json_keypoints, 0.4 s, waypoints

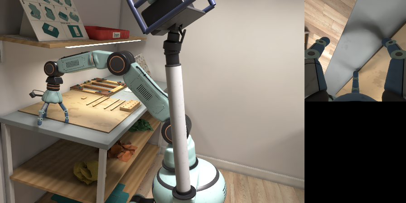R 598 37 25, 0 15 -99, 0 -99 -15, 136, tips 0 -75 147, 65 41 146, -65 39 146. Base. Camera -139 988 534, 23 -93 -31, -96 -27 12
{"arm": {"points": [597.9, 19.3, 143.7, 597.8, 114.5, 36.8, 598.3, -39.8, 13.4], "thumb": [0.0, -75.2, 146.7], "index": [64.8, 41.1, 146.3], "middle": [-65.2, 39.4, 146.1]}, "base": [0.0, 0.0, 0.000]}

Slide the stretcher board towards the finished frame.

{"arm": {"points": [598.2, 11.2, 140.9, 597.4, 108.5, 33.8, 598.6, -51.9, 10.6], "thumb": [0.0, -75.1, 146.8], "index": [67.7, 54.8, 141.5], "middle": [-70.3, 59.4, 139.7]}}
